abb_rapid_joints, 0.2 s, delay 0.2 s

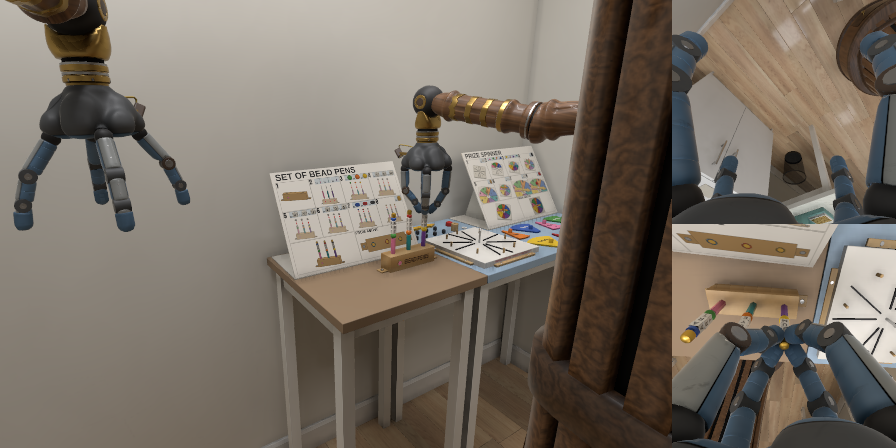R joints 36 15 -55 92 13 -101 144, 606 -160 961, -1 0 -100, -55 -83 0, 9, tips 0 -14 179, 14 0 178, 0 15 180, -15 0 179. L joints 107 61 -106 114 57 -89 117, 419 572 1090, 0 0 -100, 26 -97 0, 195, tips 0 110 179, 110 0 179, 0 -110 179, -110 0 179. Torso joints 658. Base. Camera -261 470 1225, 89 -37 -28, -39 -92 -2
T_ROB_R: MoveAbsJ [36.1,15.2,-54.9,91.8,12.7,-100.5,143.8], vmax, fine, tool0;
T_ROB_R: g_MoveTo 8.9;
T_ROB_R: Set_thumb [0.0,-13.5,179.2];
T_ROB_R: Set_index [14.2,-0.2,178.5];
T_ROB_R: Set_middle [-0.3,15.0,179.8];
T_ROB_R: Set_ring [-14.5,0.0,179.2];
T_ROB_L: MoveAbsJ [106.9,60.9,-106.4,114.2,56.9,-88.5,117.2], vmax, fine, tool0;
T_ROB_L: g_MoveTo 195.4;
T_ROB_L: Set_thumb [0.0,109.7,178.8];
T_ROB_L: Set_index [109.8,0.0,178.8];
T_ROB_L: Set_middle [0.0,-109.8,178.8];
T_ROB_L: Set_ring [-109.8,0.0,178.8];
Set_torso [658.1];
Set_base [0.0,0.0,0.0];

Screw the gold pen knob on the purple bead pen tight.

T_ROB_R: MoveAbsJ [31.6,13.6,-48.8,91.9,10.0,-100.7,168.0], vmax, fine, tool0;
T_ROB_R: g_MoveTo 0.0;
T_ROB_R: Set_thumb [0.0,-9.9,177.4];
T_ROB_R: Set_index [11.1,-1.2,176.5];
T_ROB_R: Set_middle [-0.8,9.5,177.2];
T_ROB_R: Set_ring [-9.1,0.0,176.0];
